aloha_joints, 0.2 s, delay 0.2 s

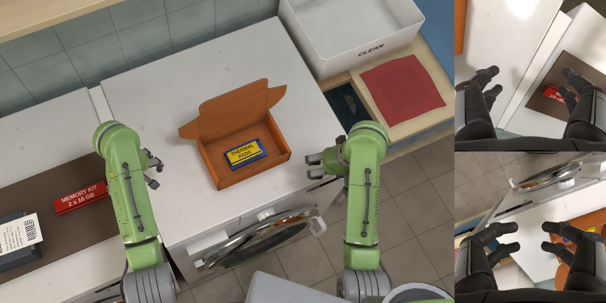R joints 6 -29 87 61 65 -145 -36, 479 -209 119, 14 11 -98, -3 99 11, 34, tips 19 -25 130, 18 25 130, -18 25 130, -18 -25 130. L joints 11 -20 96 34 56 -143 1, 487 273 114, 0 0 -100, -71 70 0, 103, tips 18 60 147, 18 -59 147, -18 -59 147, -18 60 147. Torso joints 721. Base. Camera 89 81 1274, 37 -3 -93, -8 -100 0
[0.186, -0.355, 1.683, 0.598, 0.986, -2.496, 0.019, 0.82, 0.018, 0.060, 0.147, 0.018, -0.059, 0.147, -0.018, -0.059, 0.147, -0.018, 0.060, 0.147, 0.106, -0.508, 1.517, 1.066, 1.141, -2.531, -0.632, 0.27, 0.019, -0.025, 0.130, 0.018, 0.025, 0.130, -0.018, 0.025, 0.130, -0.018, -0.025, 0.130, 0.721, 0.000, 0.000, 0.000]

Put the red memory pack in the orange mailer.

[0.345, -0.267, 1.670, 0.490, 0.928, -2.426, 0.263, 0.82, 0.018, 0.060, 0.147, 0.018, -0.060, 0.147, -0.018, -0.059, 0.147, -0.018, 0.060, 0.147, 0.106, -0.508, 1.517, 1.066, 1.141, -2.531, -0.632, 0.27, 0.019, -0.025, 0.130, 0.018, 0.025, 0.131, -0.018, 0.026, 0.130, -0.018, -0.024, 0.131, 0.721, 0.000, 0.000, 0.000]
